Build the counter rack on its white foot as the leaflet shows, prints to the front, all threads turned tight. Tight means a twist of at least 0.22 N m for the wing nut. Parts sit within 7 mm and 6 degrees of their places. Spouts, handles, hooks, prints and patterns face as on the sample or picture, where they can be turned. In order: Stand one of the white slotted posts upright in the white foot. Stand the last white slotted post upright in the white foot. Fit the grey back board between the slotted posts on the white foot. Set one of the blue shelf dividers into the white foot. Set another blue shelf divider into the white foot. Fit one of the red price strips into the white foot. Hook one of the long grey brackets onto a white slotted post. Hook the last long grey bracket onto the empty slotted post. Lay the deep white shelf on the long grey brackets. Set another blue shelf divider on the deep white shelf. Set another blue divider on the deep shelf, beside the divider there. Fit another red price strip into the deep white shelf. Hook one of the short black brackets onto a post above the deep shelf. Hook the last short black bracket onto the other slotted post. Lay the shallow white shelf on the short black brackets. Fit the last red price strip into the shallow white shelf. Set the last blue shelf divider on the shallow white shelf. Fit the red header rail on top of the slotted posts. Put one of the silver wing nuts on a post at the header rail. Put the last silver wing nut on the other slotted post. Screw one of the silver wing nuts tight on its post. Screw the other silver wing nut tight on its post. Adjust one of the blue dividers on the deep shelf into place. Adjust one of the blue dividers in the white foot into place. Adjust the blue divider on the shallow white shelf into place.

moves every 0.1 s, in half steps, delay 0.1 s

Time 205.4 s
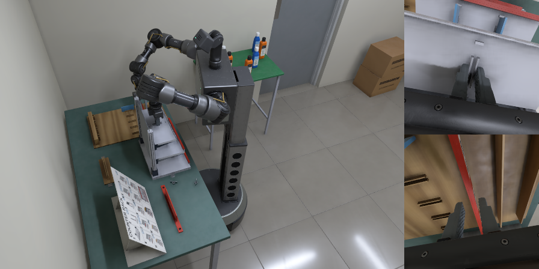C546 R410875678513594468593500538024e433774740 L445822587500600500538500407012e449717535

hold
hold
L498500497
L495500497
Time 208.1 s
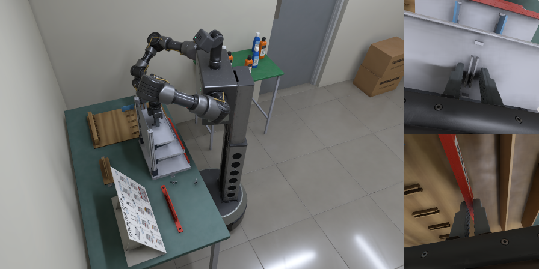C546 R410882678512594468593501537009e433779739 L444821586500600501538501407026e449717534

R502442499 L505454496500498500496
R508426497 L508436478500484500500e545454470
R517412492499498498500 L516424455500470497500e564450445
R530398484499496498500 L521418430501464494500e578456418
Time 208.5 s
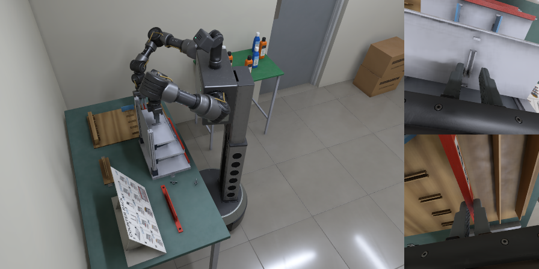C546 R410870678512594468593501537009e434771741 L445812585500600501541501409024e454711531

R546394474499494498500 L528424412502464493500e585468404
R558394467497494500500 L531434400502464493500e588482398
R565400460496494498500 L532448394501464492500e589494403
R567408456496492498500 L529466388499462493500e586508405
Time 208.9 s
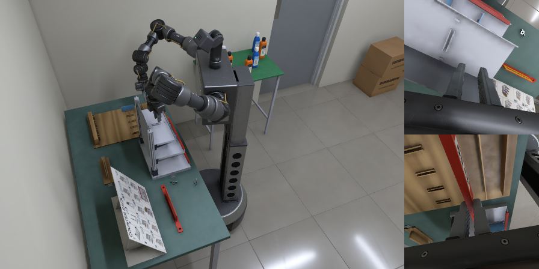C546 R418850673513594467592501540009e437759745 L449797569503600502562500422022e471704513

R566410448496492498500 L527484385498460491500e578522408
R564414440496492498500 L523512386498460491500e562538416
R560416430498494497500 L521538387497460492500e547552423
R552420421 L516564396496460495500e531560433
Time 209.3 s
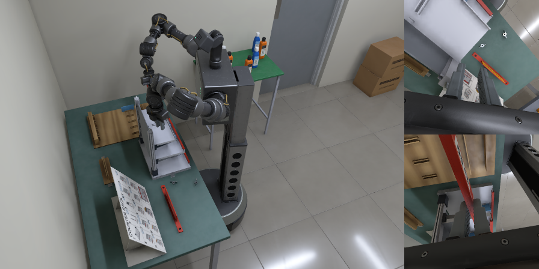C546 R432831664515593466590502544009e438749744 L455793547508600504581496441022e487708494

R548426415499498498500 L511582407495462497500e519566440
R546436406 L510596416494464499500e514572446
R542446398500502500500 L509600424494466499500
R540454392500504500500 L512602427494466502500
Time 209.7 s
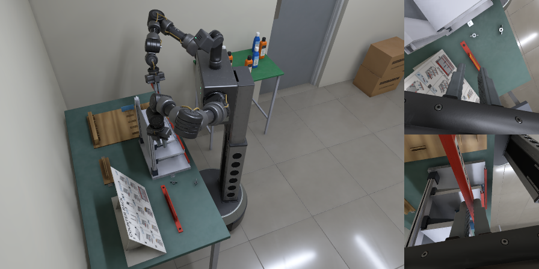C546 R443816645516593466589502545009e432735727 L458810527509599505594493467022e493725479

R542462388501506502500 L513602429494466502500
R542472388503506500500e479454372 L515602432494466505500e527592453
R544478387503506500500e488458365 L518602432495466506500
R542486388501508502500e495468367 L520602434495466506500e543594461
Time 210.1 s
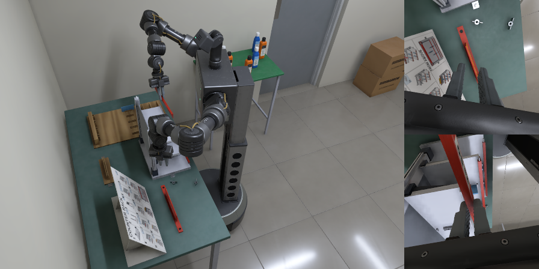C546 R450809625514593467591502542009e428728708 L460828515507600504599493487022e496738472

R541492390501508502500e501478368 L521602436495466506500e548592467
R530510408e501496388 L522600437495464506500e552590472
R517528428500504500500e497516411 L522600440495462506500e554584478
R502542460e489530447 L519592450497462505500e545570486
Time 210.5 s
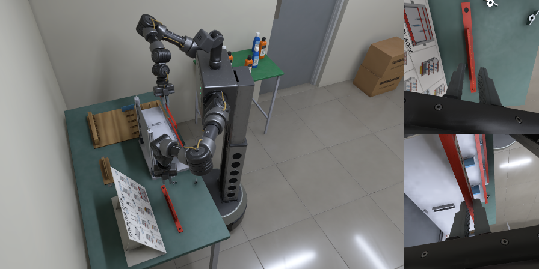C546 R457808604512594468592502538009e427723681 L464849501503600502599497512022e505757465

R491544485e488534474 L514582463497464502500e529554492
R490530500 L510566480497472502500e514536499
L502552493498482501500e502522499
L500530500
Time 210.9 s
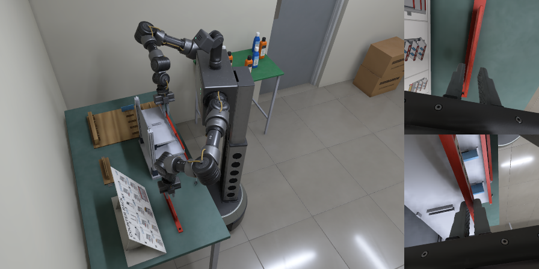C546 R457816598512594468593501537009e425729674 L468866493501600500594499535022e511768463

L500510500
R502500499
R500500500
hold
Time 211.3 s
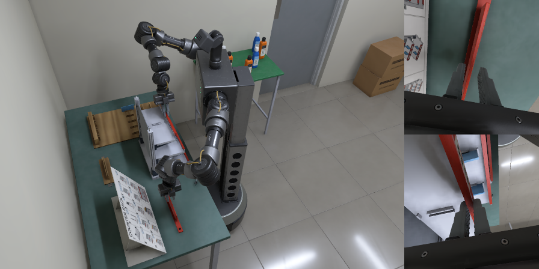C546 R457816598511594467593502537009e425729674 L468870493500600500592500538022e511769463

hold
hold
L501500502
L500500503
hold
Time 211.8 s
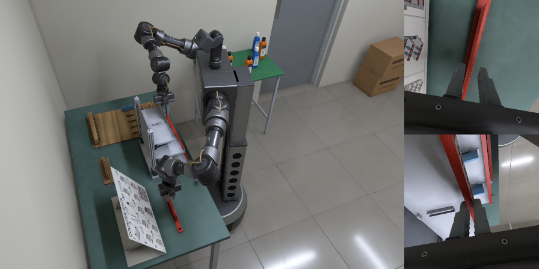C546 R457816598511594467593502537009e425729674 L468870493500600500592500538022e511769463

hold
L501498502
hold
R500502500
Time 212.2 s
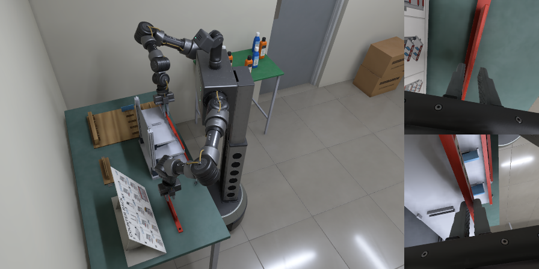C546 R457816598511594467593501537009e425729674 L468869493500600500593500538022e511769463

R498506497
R495508497 L500500500
R495510497
R497510500
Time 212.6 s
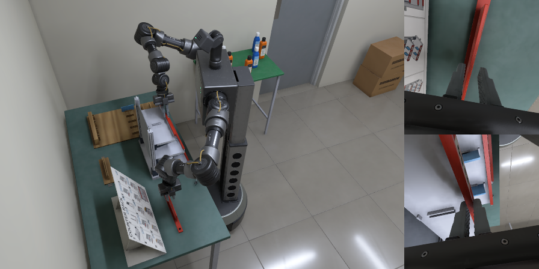C546 R456817598512594467593501537009e425730674 L468869493500600500593500538022e511769463

R500512500
R500512500
R500512500
R500512500
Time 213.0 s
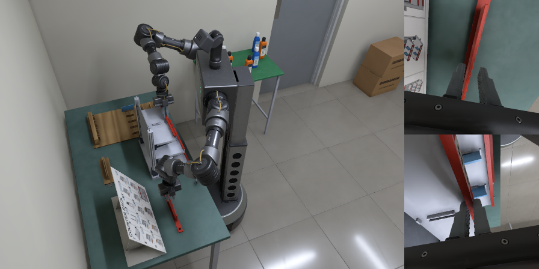C546 R456820598512594467593502537009e424732673 L468869493500600500593500538022e511769463

R500514500
R500516500
R498514501
hold
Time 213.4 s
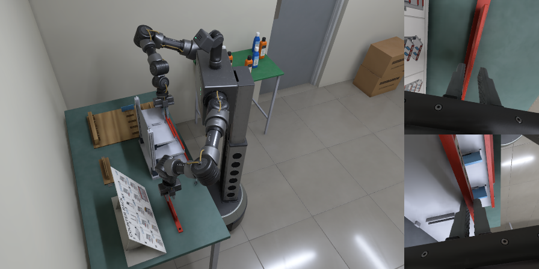C546 R456821597511594467593502537009e424733673 L468869493500600500593500538022e511769463

R498508501
hold
hold
R498500501
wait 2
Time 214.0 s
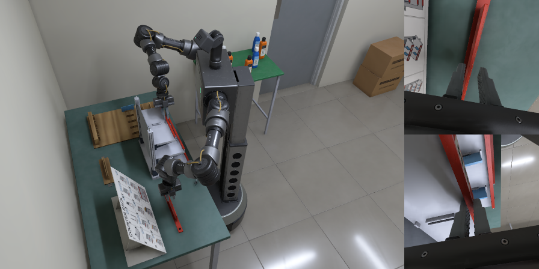C546 R456821598511594467593502537009e424733672 L468870493500600500593500538022e511769463

hold
R500500500
hold
hold
hold
R500500500
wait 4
R500500500500500500515
hold
hold
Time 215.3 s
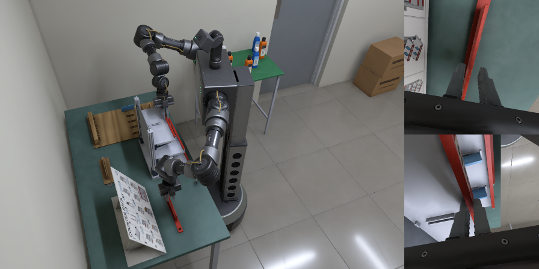C546 R456821598511594468593501537009e424733672 L468869493500600500593500538022e511769463

hold
hold
hold
R501496502
R500486500
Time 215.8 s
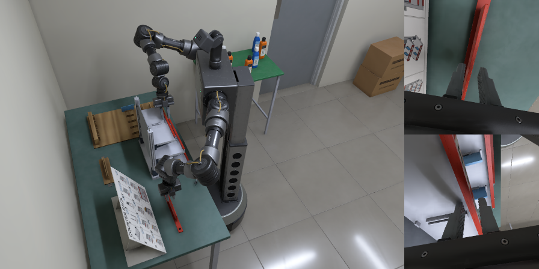C546 R456821597512594468593501537024e424733672 L468870493500600500593500538022e511769463

R500470500
R500450500
R486448521501492504496
R461460554505480509500
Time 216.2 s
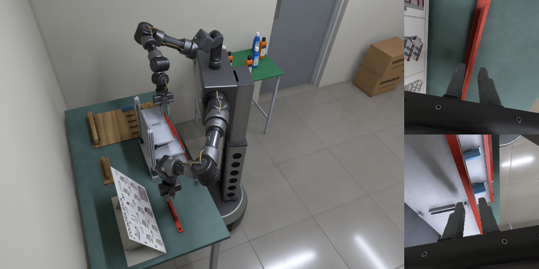C546 R456814598511594468593502537024e425729674 L468870493500600500593500538022e511769463

R437482582507472512500
R427496595508468514500e505486585
R425508599508466514500e507492583
R425512599508464514500e509496579
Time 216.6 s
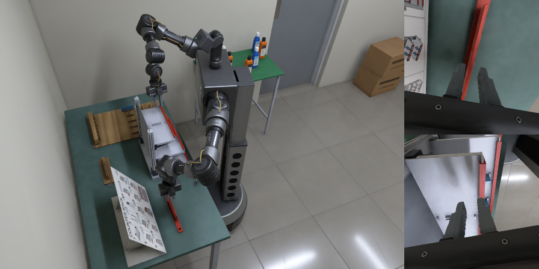C546 R444811613509596474583507555020e426725688 L468869493500600500593500538022e511769463

R427516595510464513500
R429522594510466513500
R429528594510464513500
R429534594510464513500
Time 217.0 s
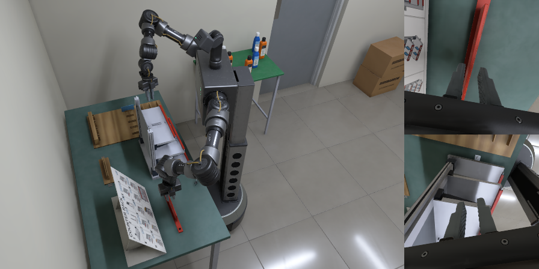C546 R429814632506598481567510574020e428725703 L468870493500600500593500538022e511769463

R427540592511462511500e505514542
R431546590511462511500e503516536
R432552586510462510500e499522531
R436558580509464508500
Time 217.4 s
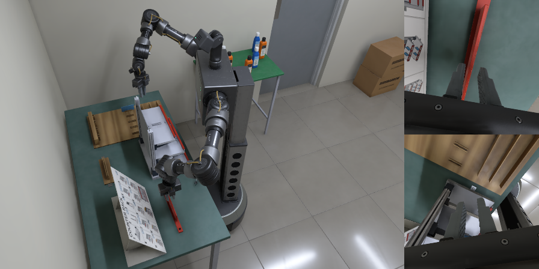C546 R415822651503599489545509589020e429729712 L468869493500600500593500538022e511770463

R435566579508464507500
R436570578506462505500
R437572575505462506500
R436570570504462505500e491558525
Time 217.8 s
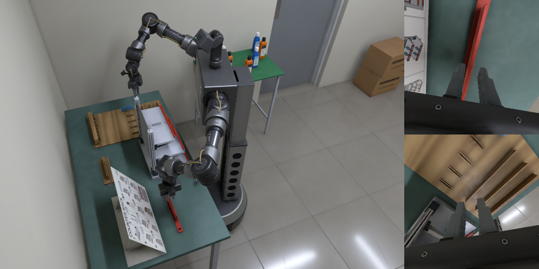C546 R401838668501600495517505598020e427739719 L468870493500600500593500538022e511769463

R435568569502462503500e490570523
R433568570502462503500e490572520
R433570567502462503500e489568509
R435574563502460503500e488564497
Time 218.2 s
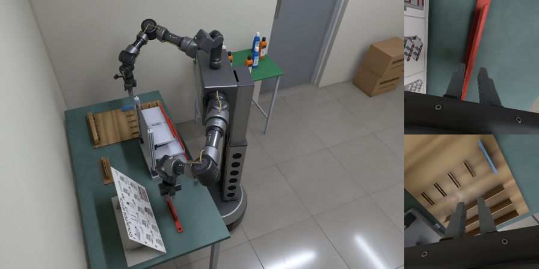C546 R387851682501600497492504600020e425752723 L468869493500600500593500538022e511769463

R444582551504460502500e486570488
R457588539504460502500e485572484
R472584522504468502500e487566477
R486568508502480503500
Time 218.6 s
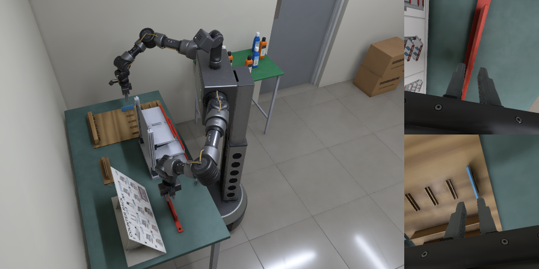C546 R379866690501600499468501595020e423763721 L468869493500600500593500538022e511769463

R496544501
hold
R502504499
hold
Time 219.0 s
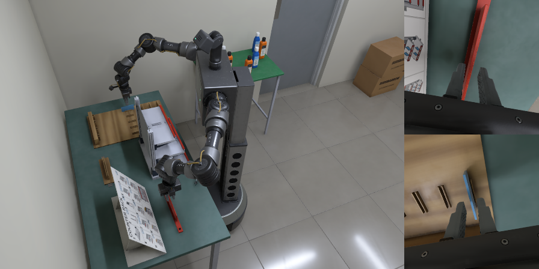C546 R378874691500600500463500593020e422770718 L468869493500600500593500538022e511770463

hold
R499512498500498500500
R499526498
R500536497
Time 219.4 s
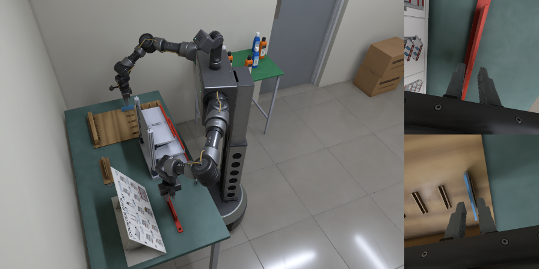C546 R378875691500600500462500593020e422770718 L468869493500600500593500538022e511770463

R500536500
R500534500
R500528500
R500516500
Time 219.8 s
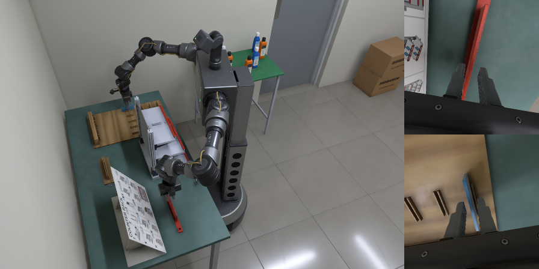C546 R378882691500600500462500593020e421775716 L468869493500600500593500538022e511770463

hold
hold
R500500500500500500480
hold
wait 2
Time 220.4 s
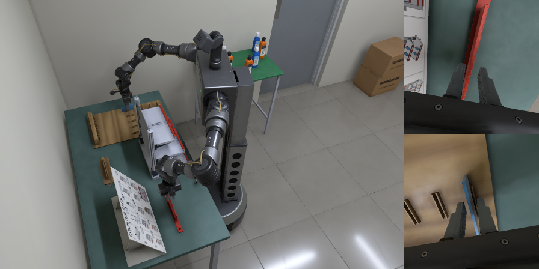C546 R378884691500600500462500593019e421777715 L468869493500600500593500538022e511770463

hold
hold
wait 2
R500488500
R500478500
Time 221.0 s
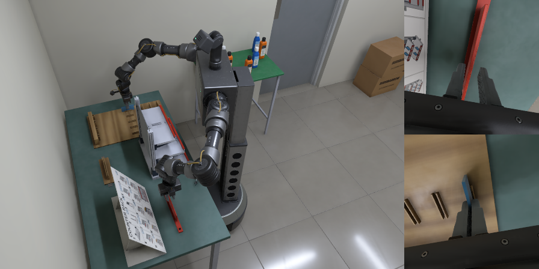C546 R378884691500600500462500593003e421777715 L468870493500600500593500538022e511770463

R500468500
R504464499
R511444494
R522426486
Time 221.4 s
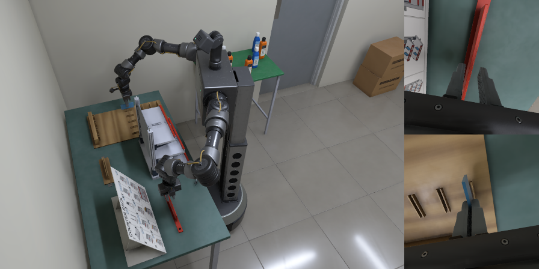C546 R378877690500600500462500593003e421773717 L468870493500600500593500538022e511770463

R536412472
R550408461500502500500
R558410454e512436519
R562414449499502498500e510438510
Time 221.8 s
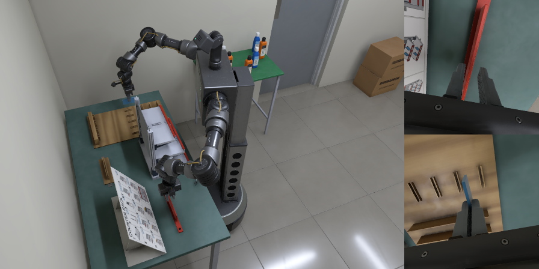C546 R387858683499600500463500593003e424759723 L468869493500600500593500538022e511770463

R564418445e508442501
R565422444e508448497
R564422440499502498500e506448488
R562426436
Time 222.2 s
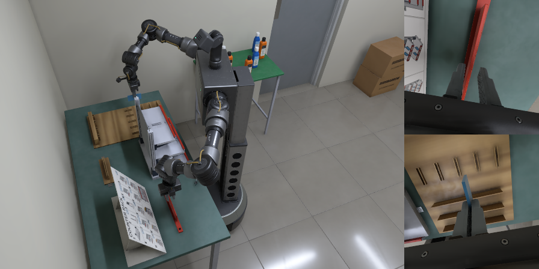C546 R398844674499600499463501593003e425750723 L468870493500600500593500538022e511770463

R561428435
R560428430
R559428426500500500500e503434449
R558432424e509424440
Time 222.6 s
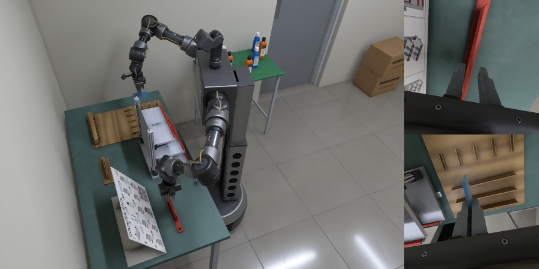C546 R410829661499600499464501593003e426740718 L468869493500600500593500538022e511769463

R558434422e510430434
R556438419e508444433
R553442415e507454428
R549446411e508458423
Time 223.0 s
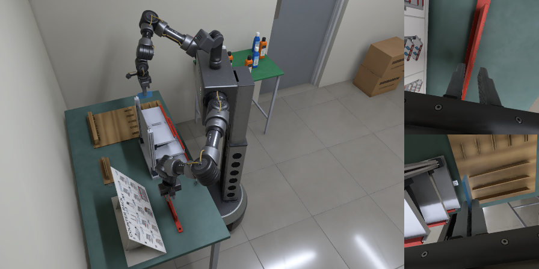C546 R423815643499600499464500593003e428725701 L468870493500600500593500538022e511770463

R549452406e510462416
R546458403498500501500e512466412
R544466400e514474408
R543472396498498501500e518480402
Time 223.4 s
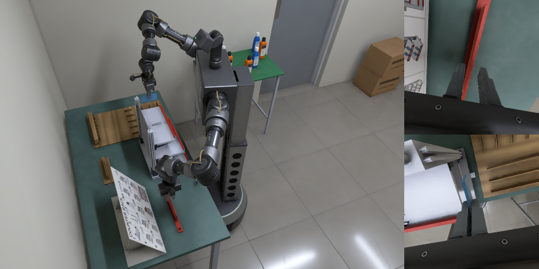C546 R431807626498600499464501593003e430719688 L468869493500600500593500538022e511769463

R542478394e521486397
R539484394e524490398
R536490393498498501500
R534498395
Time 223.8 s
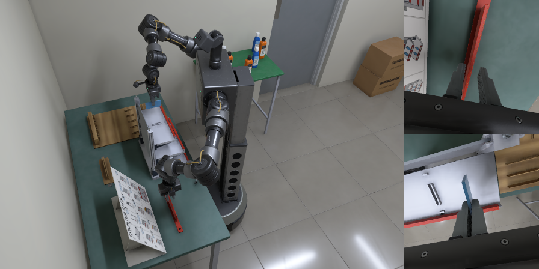C546 R439803605498600499464501593003e434716668 L468869493500600500593500538022e511769463

R530514405
R523530426
R511542459
R502542486
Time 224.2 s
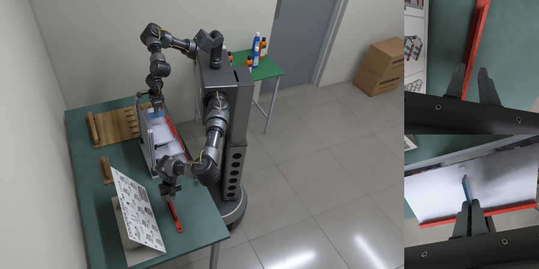C546 R445808587497600498463500593003e439720647 L468870493500600500593500538022e510769463

R498528501
hold
hold
hold
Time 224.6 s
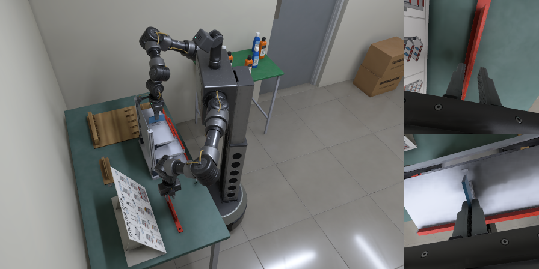C546 R444811587497600498463501593003e438722647 L468869493500600500593500538022e511769463

hold
hold
R498500501
R498504501
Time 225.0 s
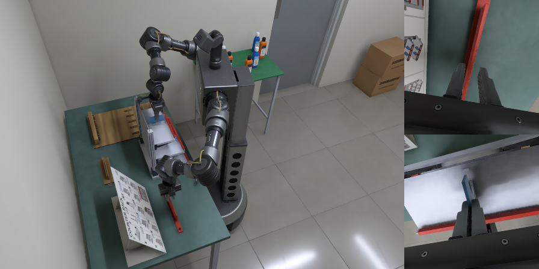C546 R445811587497600498463501593003e438722647 L468870493500600500593500538022e511769463

R497508500501498502500
R497512500
R499512498
R499512498
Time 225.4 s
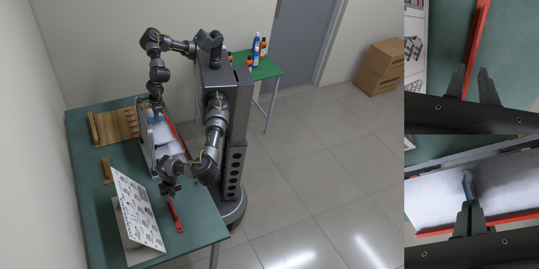C546 R444813587497600499462500593003e438723646 L468870493500600500593500538022e511769463

R500512500
R498512501
R500512500
R500508500
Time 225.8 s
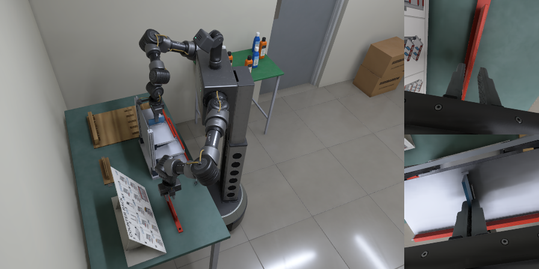C546 R444815586497600498462500593003e437725645 L468869493500600500593500538022e511769463

R500502500
hold
hold
R500500500500500500515 L500512497
L502526496
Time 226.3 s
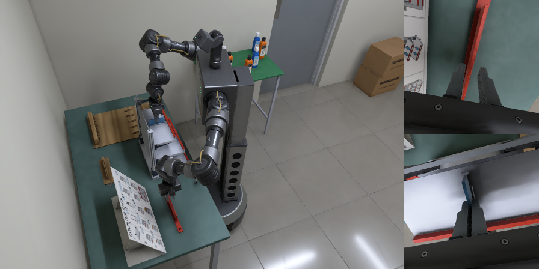C546 R444816586497600499462500593008e437725645 L468870493500600500592500538022e510770463

L503534495
L502536499500500503500e497518502
L500532500e498518501
L501526502e498516501
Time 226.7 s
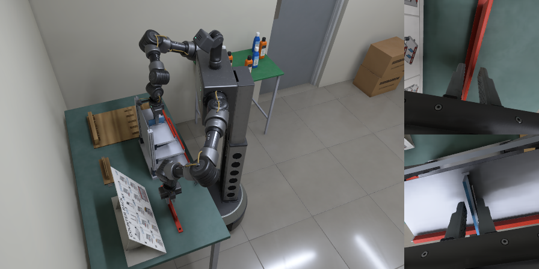C546 R444816586497600499462500593018e437725645 L468877493500600500593500538022e509773464

L500516500e496506501
Le498504501
hold
L500498500500500500478
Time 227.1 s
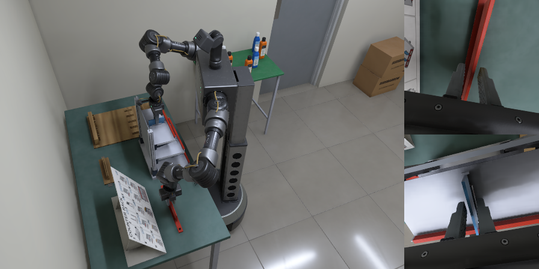C546 R444816586497600499462500593018e437725645 L468879493499600500593501538022e509774464

L500498500
hold
hold
hold
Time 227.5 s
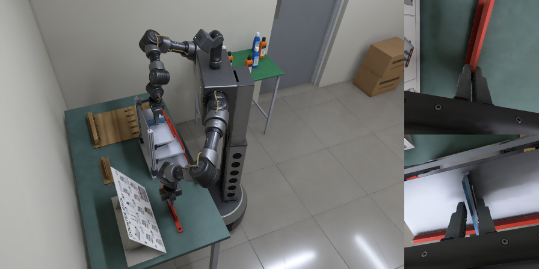C546 R444816586497600499462500593018e437725645 L468879492499600500593501538005e509774464

hold
hold
hold
hold
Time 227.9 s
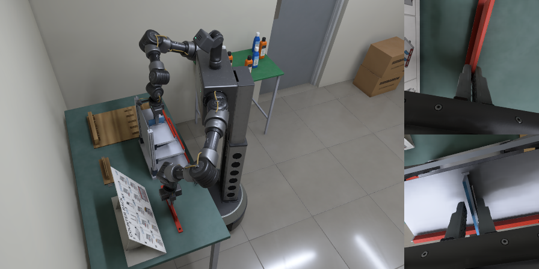C546 R444816586497600499462500593018e437725645 L468879492499600500593501538005e509774464

hold
R501464502 L500486500
R501434507 L500472500
R499432534 L501462502
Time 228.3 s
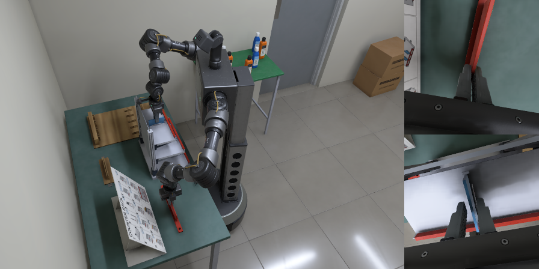C546 R444812586497600499462500593018e437724645 L468878492499600500593501538005e509774464

R498458565e494464563 L502462503
R492488587e479480580 L500472503
R485508595 L498486501499502498500
R487516581 L498498501
